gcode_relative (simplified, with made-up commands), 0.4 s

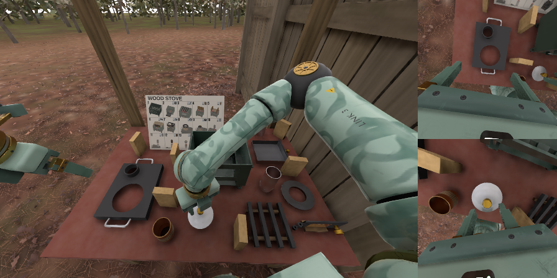R 349 -50 135, -1 0 -100, 20 -98 0, 50. L 469 263 304, 32 -13 -94, -40 -92 0, 110. Base. Head -17 43. Camera 169 -24 599, 70 -22 -68, -30 -96 0

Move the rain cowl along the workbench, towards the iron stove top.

T1 G91 G1 X0.7 Y0.2 Z-30.3 A0.5 B-0.1 C0.5 S50.0
